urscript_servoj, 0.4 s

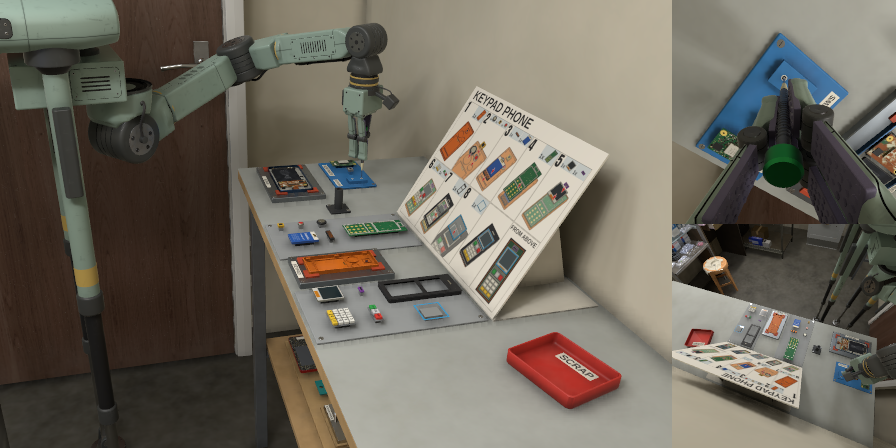R joints -31 107 77 91 72 103 -4, 719 -149 930, 0 0 -100, -87 -49 0, 6. Torso joints 558. Base. Camera 32 -1436 1420, 40 81 -42, 90 -43 3
servoj([-0.5472, 1.8645, 1.3373, 1.5945, 1.2634, 1.7925, -0.0614])
rq_move(243)
set_torso([0.558])
set_base([0.000, 0.000, 0.0000])

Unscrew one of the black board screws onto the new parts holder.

servoj([-0.5547, 1.8630, 1.3358, 1.6022, 1.2631, 1.7915, -0.0615])
rq_move(254)
set_base([0.000, 0.000, -0.0001])
